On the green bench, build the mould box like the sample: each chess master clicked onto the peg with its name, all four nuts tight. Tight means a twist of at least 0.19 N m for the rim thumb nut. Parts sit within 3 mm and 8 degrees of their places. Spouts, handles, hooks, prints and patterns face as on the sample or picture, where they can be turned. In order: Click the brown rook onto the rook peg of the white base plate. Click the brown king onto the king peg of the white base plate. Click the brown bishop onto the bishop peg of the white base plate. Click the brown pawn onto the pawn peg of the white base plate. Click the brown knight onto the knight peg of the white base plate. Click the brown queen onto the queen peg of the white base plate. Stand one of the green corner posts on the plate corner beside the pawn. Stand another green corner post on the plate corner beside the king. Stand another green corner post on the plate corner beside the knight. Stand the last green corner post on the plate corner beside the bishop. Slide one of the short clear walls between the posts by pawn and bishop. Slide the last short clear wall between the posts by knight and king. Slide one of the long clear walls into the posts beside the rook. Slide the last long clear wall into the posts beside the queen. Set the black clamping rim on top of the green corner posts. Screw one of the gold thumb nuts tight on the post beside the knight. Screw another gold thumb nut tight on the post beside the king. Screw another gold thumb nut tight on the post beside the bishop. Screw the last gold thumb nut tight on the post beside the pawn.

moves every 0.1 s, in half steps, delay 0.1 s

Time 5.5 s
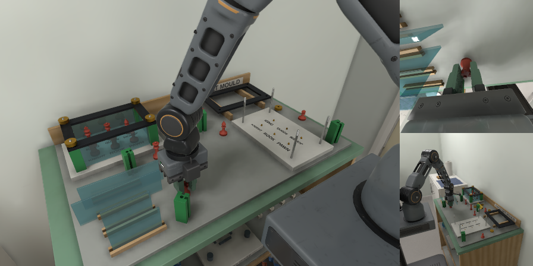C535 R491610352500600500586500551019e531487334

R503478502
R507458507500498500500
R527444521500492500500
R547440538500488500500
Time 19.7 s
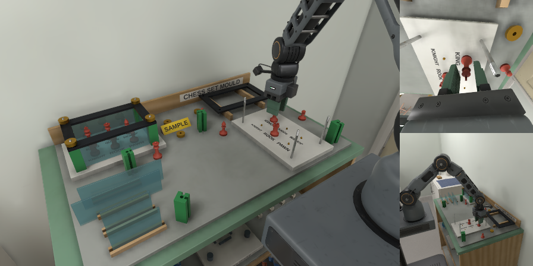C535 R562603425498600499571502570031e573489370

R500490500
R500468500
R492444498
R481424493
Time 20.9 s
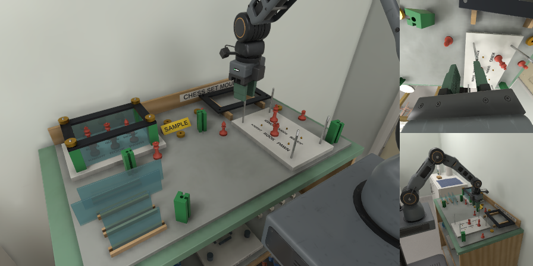C535 R528586416500600500571500570031e558482357

R447546486
R475550494
R496536500
R503516499
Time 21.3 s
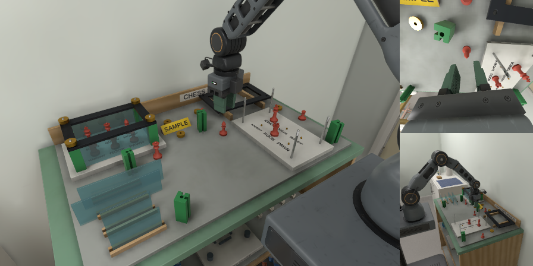C535 R519595414500600500571500570031e552488360

R501504498
R500500500
hold
R502514501
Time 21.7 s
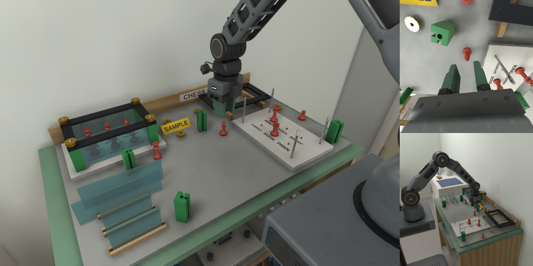C535 R519596414500600500571500570031e552488361

R503536499
R503548499
R501544498
R500536500
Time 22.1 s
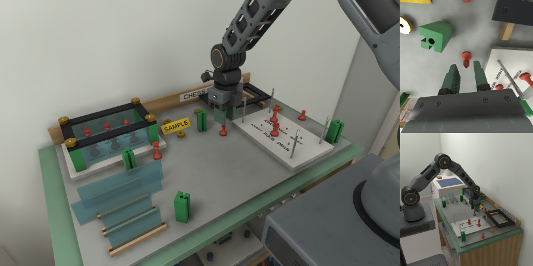C535 R519605413500600500571501570031e550492364

R500532500
R500524500
R500510500
R500502500
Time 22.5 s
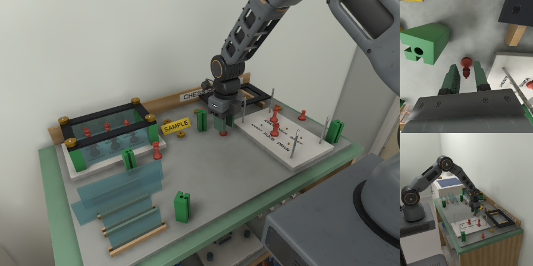C535 R519610413500600500571501570031e549495366

hold
hold
R500500500500500500469
hold
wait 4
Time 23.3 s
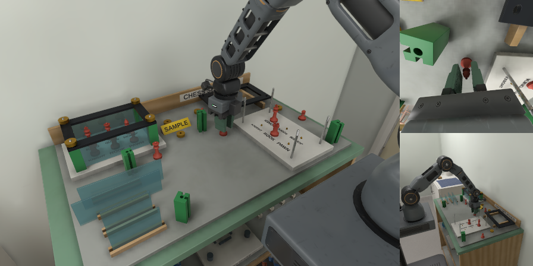C535 R519610413500600500571501570015e549495366

hold
hold
R500488500
R503470499
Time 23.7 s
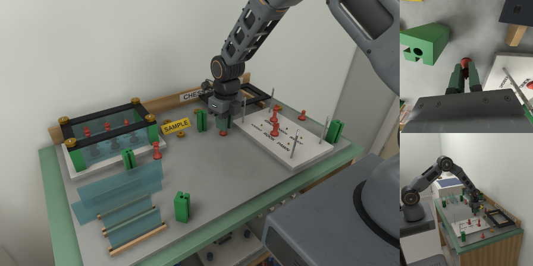C535 R519609413500600500571501570013e549495366

R517450496500502500500
R536434491
R557436488500504500500
R578450484500506500500
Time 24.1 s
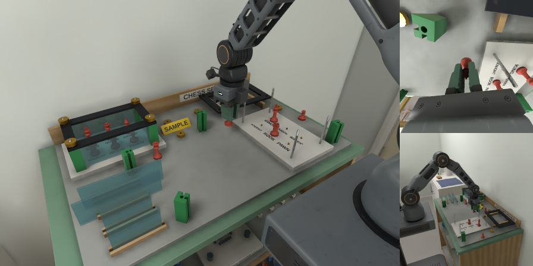C535 R527596412499600500572500569013e556485360

R589466482498506499500
R594478480499506497500
R596488481
R597494480500504500500
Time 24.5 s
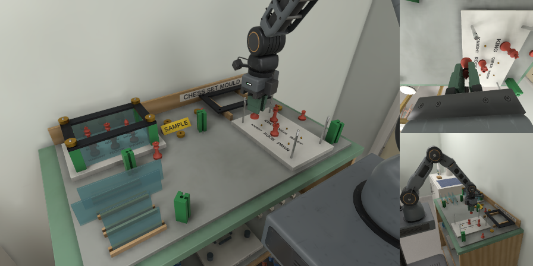C535 R547591407500600500575500566013e567477354

R597500480500506500500
R597506480499506497500
R591518481499506497500
R584534486500506500500
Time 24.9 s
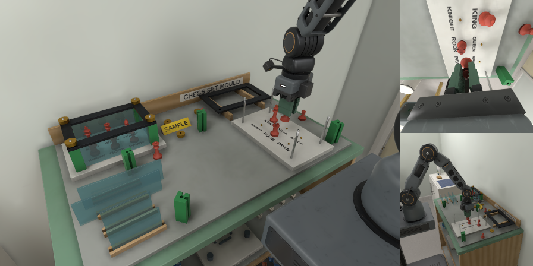C535 R567592403500600500578500563013e576474352

R563542489500504500500
R535544493
R514532497
R503516499
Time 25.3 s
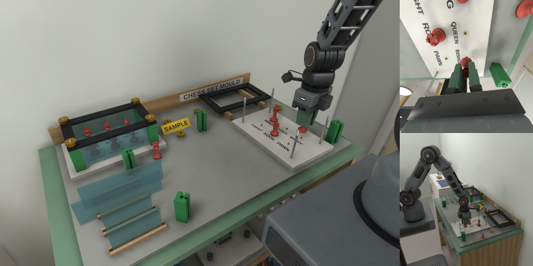C535 R577601401500600500579501561013e580477357

R500502500
hold
R500500500
R501504498
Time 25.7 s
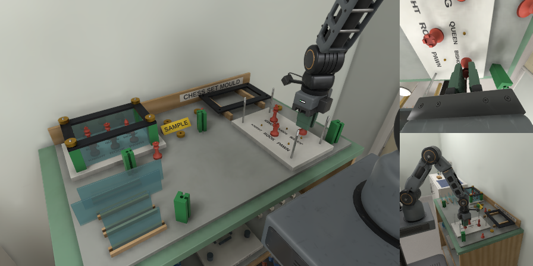C535 R577601401500600500579500561013e580477358

R501512498499502502500
R501516498
R500514500
R500510500
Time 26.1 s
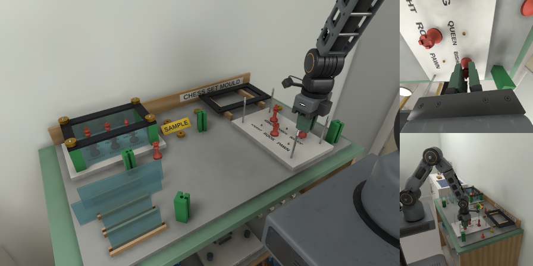C535 R577604400499600499580501561013e580479360

R500510500
R500512500
R500514500
R500518500
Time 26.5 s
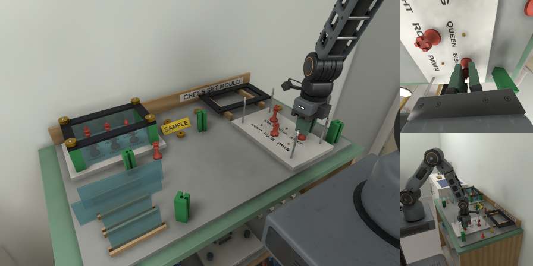C535 R577606400499600500580501561013e580480361

R502524501
R502528501
hold
hold
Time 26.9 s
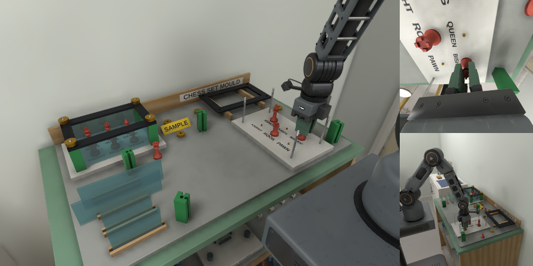C535 R577606400499600500580501561013e580480361

R500518500
R500510500
R500502500
R500498500
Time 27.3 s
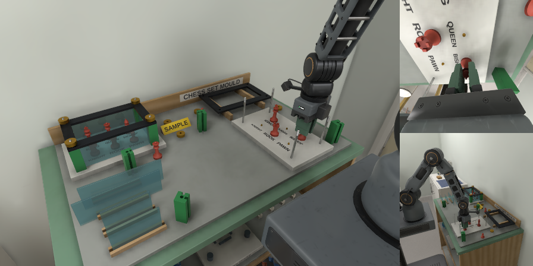C535 R577606400499600500580501561013e580480361

R500496500
hold
hold
R500496500498500499517
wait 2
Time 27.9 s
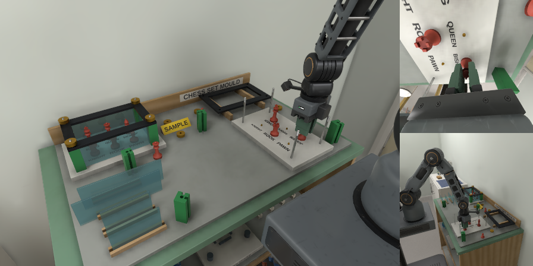C535 R577606400499600499579501561013e580480361

hold
hold
hold
hold
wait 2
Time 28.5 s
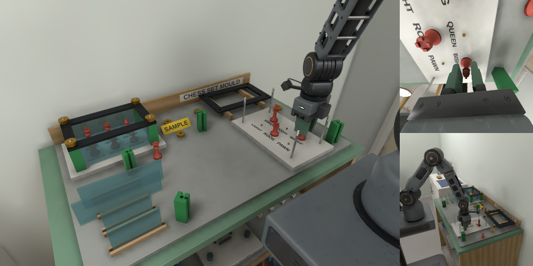C535 R577605400499600499580501561029e580480361

hold
R501488498
R501464498
R507446516
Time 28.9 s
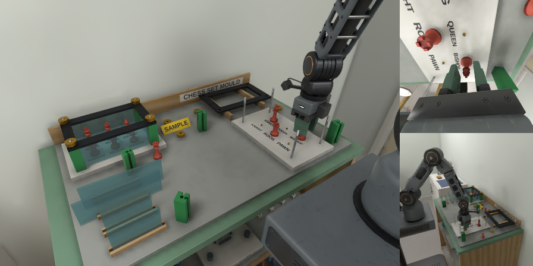C535 R577603400499600499580501561030e580478358

R517442545
R527454575
R532476593
R534496601
